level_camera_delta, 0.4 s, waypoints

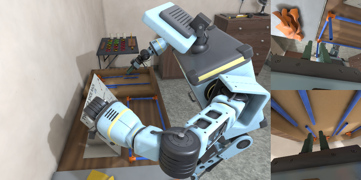R -85 697 1338, -70 72 -3, 7 2 -100, 19. L -46 570 474, 49 87 2, -4 -1 100, 22. Base. Camera 770, -2 55 83, 100 3 0

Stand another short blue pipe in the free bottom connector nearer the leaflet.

R498559504497502502500 L500500500 B500500500
